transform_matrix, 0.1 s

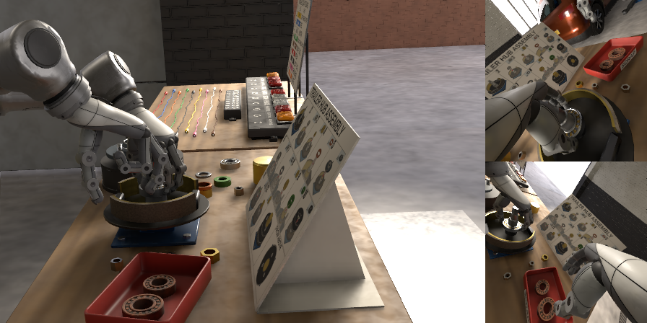R 595 -277 193, 0 0 -100, 86 51 0, 61, tips 12 12 134, 25 90 135, 7 90 135, -11 43 72. L 593 6 98, 0 0 -100, -87 50 0, 54, tips 13 -16 134, 26 -86 135, 7 -85 135, -11 -47 60. Base. Camera 789 -1104 487, -2 95 -30, 100 1 -4
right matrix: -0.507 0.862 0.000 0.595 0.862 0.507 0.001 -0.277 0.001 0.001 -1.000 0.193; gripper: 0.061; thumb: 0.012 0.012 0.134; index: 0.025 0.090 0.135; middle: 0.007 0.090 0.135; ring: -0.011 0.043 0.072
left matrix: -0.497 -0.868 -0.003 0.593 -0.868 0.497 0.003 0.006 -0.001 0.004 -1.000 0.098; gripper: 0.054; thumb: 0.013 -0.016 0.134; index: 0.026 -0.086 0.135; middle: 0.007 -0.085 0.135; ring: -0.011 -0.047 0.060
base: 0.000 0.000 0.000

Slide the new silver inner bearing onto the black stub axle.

right matrix: -0.507 0.862 0.001 0.594 0.862 0.507 0.000 -0.277 0.000 0.001 -1.000 0.193; index: 0.025 0.089 0.135; middle: 0.007 0.090 0.136
left matrix: -0.497 -0.868 -0.004 0.593 -0.868 0.497 0.003 0.005 0.000 0.004 -1.000 0.098; gripper: 0.039; thumb: 0.013 -0.020 0.134; index: 0.026 -0.084 0.135; middle: 0.007 -0.083 0.135
